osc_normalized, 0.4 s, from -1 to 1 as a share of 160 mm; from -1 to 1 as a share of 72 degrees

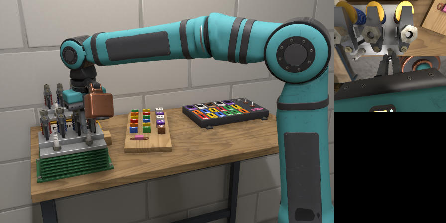R 570 371 139, 0 0 -100, 7 -100 0, 12. Base. Camera -335 613 531, 82 -46 -35, -49 -87 0

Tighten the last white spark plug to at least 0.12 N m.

[0.000, 0.003, 0.005, -0.003, 0.000, -0.663, 0.99, 0.000, 0.000, 0.000]
